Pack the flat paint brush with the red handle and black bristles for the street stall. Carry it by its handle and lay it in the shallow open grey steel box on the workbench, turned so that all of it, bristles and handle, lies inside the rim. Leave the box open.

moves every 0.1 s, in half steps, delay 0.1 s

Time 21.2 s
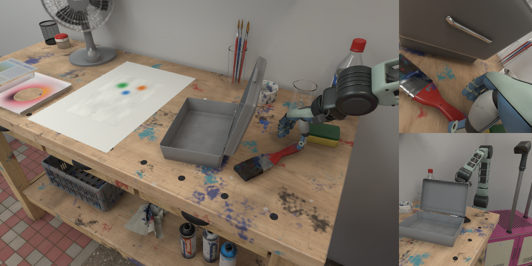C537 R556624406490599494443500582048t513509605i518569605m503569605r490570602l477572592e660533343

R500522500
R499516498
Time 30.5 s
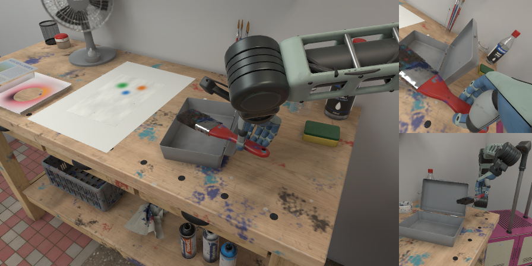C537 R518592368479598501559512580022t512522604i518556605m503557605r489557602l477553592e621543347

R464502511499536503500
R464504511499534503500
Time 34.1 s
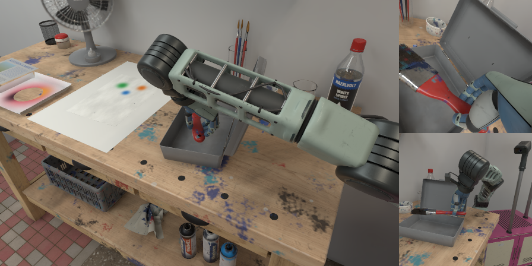C537 R495607401478596517596518519022t512522604i518556605m504557605r490557602l477553592e571584341

Re483526483
Re482528485
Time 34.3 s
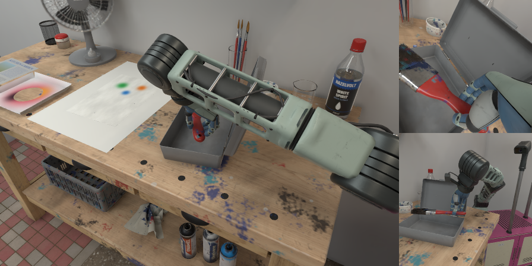C537 R495607401478596517596518519022t512522604i518556605m504557605r490557602l477553592e570585340

Re488520490
hold
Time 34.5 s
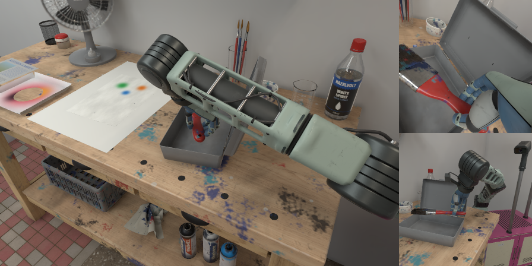C537 R495607401478596517597518519022t512522604i518556605m504557605r490557602l477553592e568588338

hold
hold
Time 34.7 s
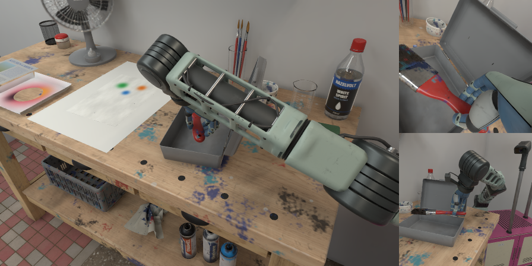C537 R495607401479596517596518519022t512522604i518556605m504557605r490557602l477553592e567589338

hold
R503498509500502500500
R506502521
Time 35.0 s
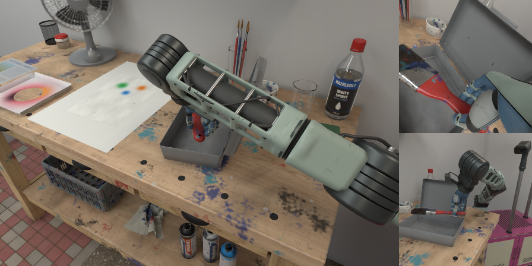C537 R495607401479596517597518519022t512522604i518556605m504557605r490557602l477553592e567589339

R507512530499502498500
R505520530499502498500
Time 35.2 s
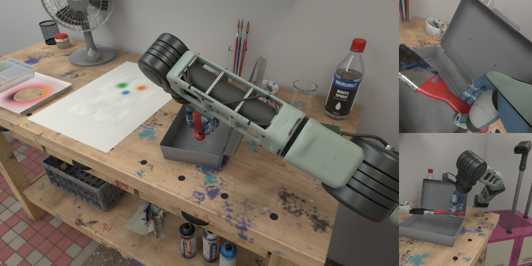C537 R495608404479596517597518518022t512522604i518556605m504557605r490557602l477553592e567589340

R504534522499502498500
R503544508499502498500
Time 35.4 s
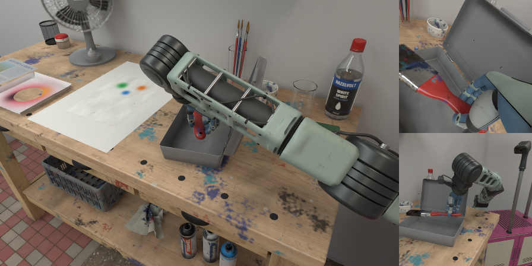C537 R496611408480597517597517517022t512522604i518556605m504557605r490557602l477553592e566591342

R502554499t501519495i499489497l501499499
R504558499
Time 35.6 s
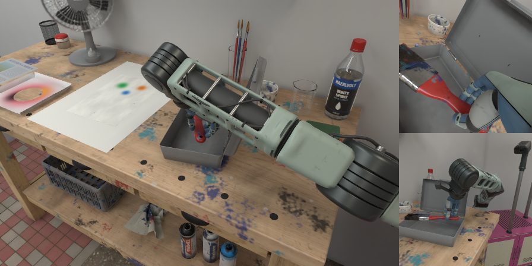C537 R496615408481597516597516516022t512522604i518556605m504557605r490557602l477553592e566592341

R503550497e491516471
R504538499e492516479
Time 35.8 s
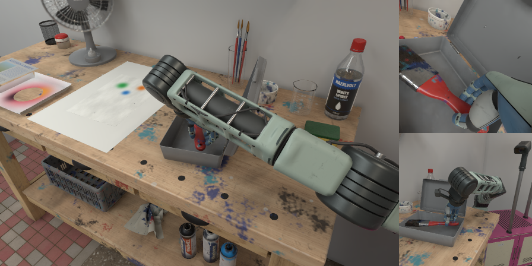C537 R496622408481597516597516516022t513522604i517556606m504557605r490557602l478552591e565593338

R504526499
R502516499
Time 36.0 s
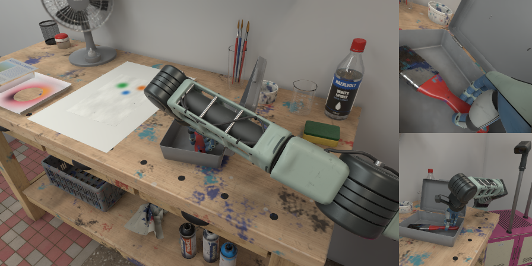C537 R496627408481597516597516516022t513522605i517556606m504557605r490556602l478552591e564595335

hold
hold
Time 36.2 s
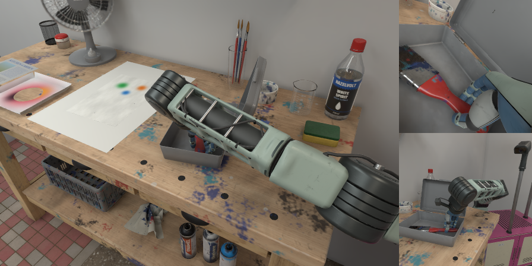C537 R496630408481597516597516516022t513522605i517556606m504557604r490556602l478552591e564596334

R502498499500500500500t499515496i499492498m500497500r500498499l499500500
Rt500505499i500497499m500499500r500499500l499500500
Rt500499500i500501500m500501500r500501500l500501500
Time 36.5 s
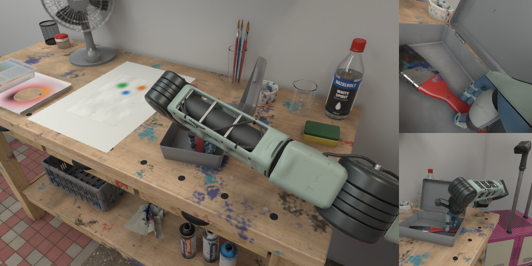C537 R496630408481597516597516516022t513522605i517556606m504556604r490556602l478552591e564596334

Rt500498500i500502500m500502500r500502500l501503500
Rt500497500i500503500m500504500r500504500l501504500
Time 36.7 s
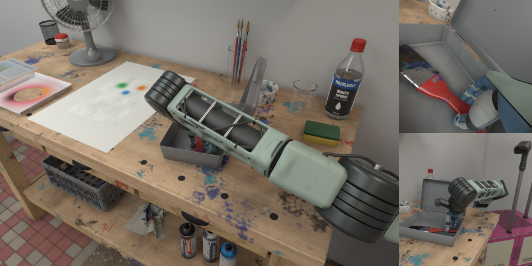C537 R496630408481597516597516516025t513520605i517557606m504557604r490557601l477553591e564596334

R504498499t500497500i500504500m500505501r500505500l500505500
Rt500490500i500511500m500514501r500513501l500513501
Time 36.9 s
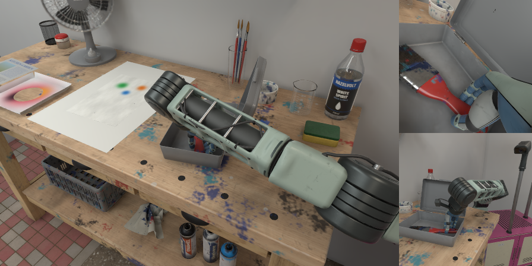C537 R496630408481597516597516516027t513519605i517558606m504558604r490558601l478555591e564596334

Rt500492500m500516501r500515501
Ri501506500m500516501r500514501l500508500
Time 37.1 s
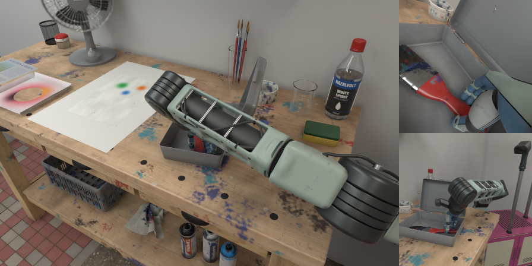C537 R496629408481597516597516516039t513513605i517565606m504563604r490564601l478564592e564596334

Rm500513501r499511500l499505499
Rr499509500
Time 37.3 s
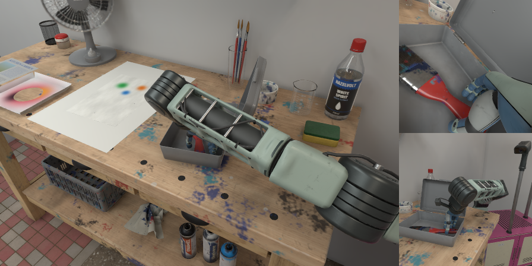C537 R496629408481597516597516516047t513510605i517568606m504570604r490570602l478568592e564596335

Rt499500500m499508501
R502502499l500501500
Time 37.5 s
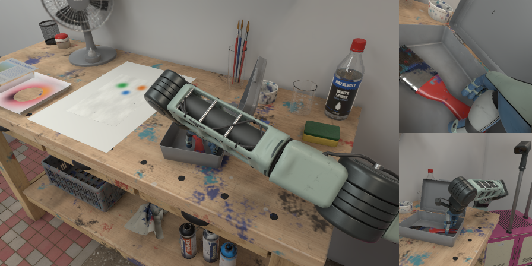C537 R496629408482597516597516516048t513510605i518568606m504572604r490573602l477571591e564596335

R502494499r499503501
R502482499
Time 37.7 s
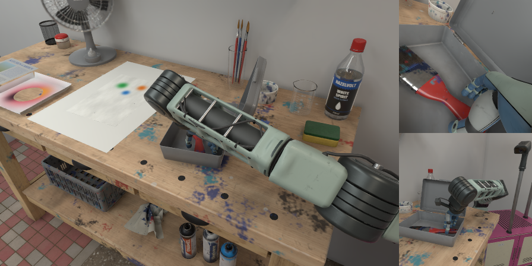C537 R496629408482597516597516516049t512510605i518568606m503574605r490575602l477571591e564596335

R502460499m499502501r500495500
R501440497m500493500r500493500
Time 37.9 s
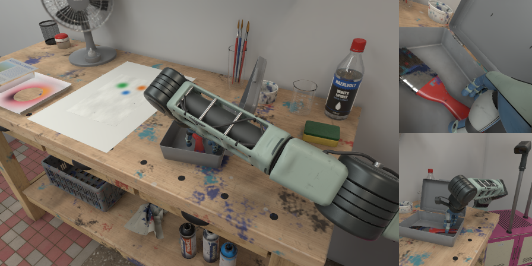C537 R496625408481597516597516516051t512510605i518568606m503579606r489575602l477571591e564595336

R502430493501498502500m501490500
R500424483501496502500r500497500
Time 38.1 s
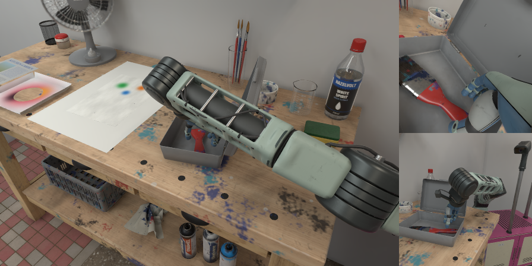C537 R496618408481597517597516517048t512510605i518568606m503572606r489571602l477571591e565593339

R496424461500488506500
R491430441502480510500
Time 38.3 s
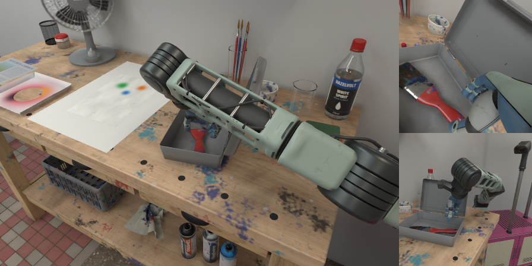C537 R495611406480597516597517519046t512510605i518568606m504569606r489570602l477571591e566591340

R490438431502476512500
R490448431502476512500
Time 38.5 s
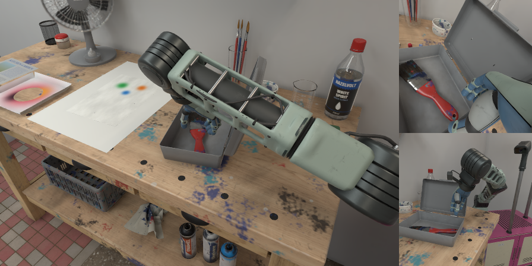C537 R493603397473595514593522530046t512510605i518568606m504569606r489569602l477571591e570585334

R492460437501482508500e519478454
R494470449500488506500e512488468
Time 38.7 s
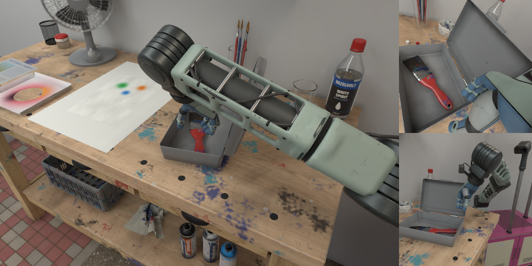C537 R492599391469594513590525535046t512510605i518568606m504569606r489569602l477571591e572583331

R495480463500492504500
R498486477
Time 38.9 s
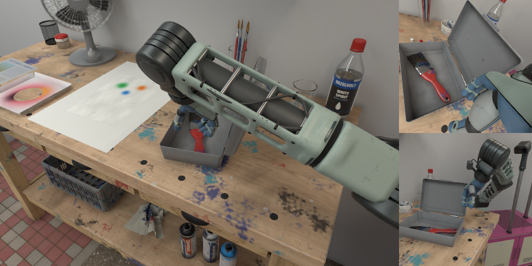C537 R491596385467594512588527539046t512510605i518568606m504569606r489569602l477571591e573581326

R500492489
hold
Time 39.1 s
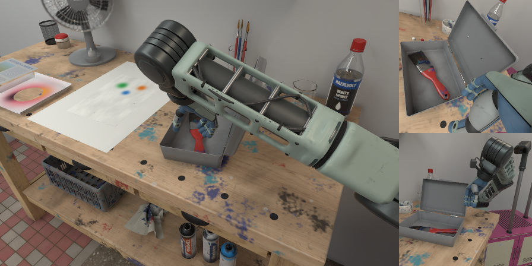C537 R490595384466594511588527540046t512510605i518568606m504569606r489569602l477571591e573581326

hold
hold
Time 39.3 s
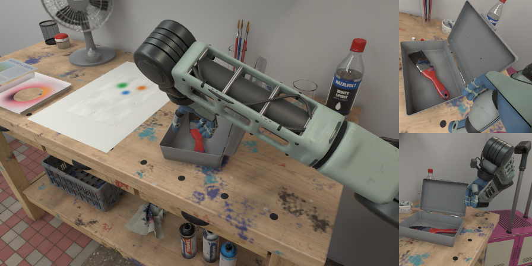C537 R490595384466594511588527540046t512510605i518568606m504569606r489569602l477571591e573581326

R504496499
hold
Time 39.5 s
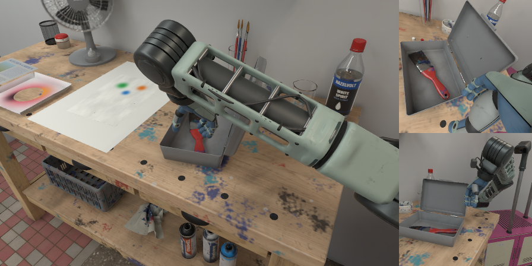C537 R490595384466594511588527540046t512510605i518568606m504569606r489569602l477571591e573581326

hold
hold
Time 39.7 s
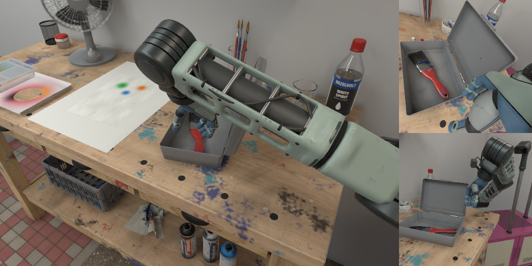C537 R491595384466594511588527540046t512510605i518568606m504569606r489569602l477571591e573581326

hold
hold
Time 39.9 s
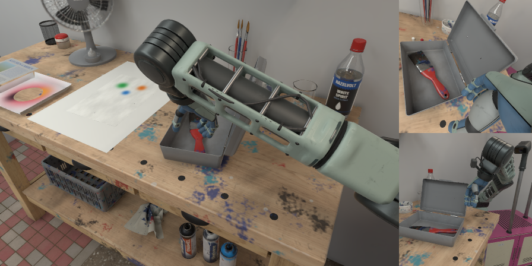C537 R491595384466594511588527540046t512510605i518568606m504569606r489569602l477571591e573581326

done
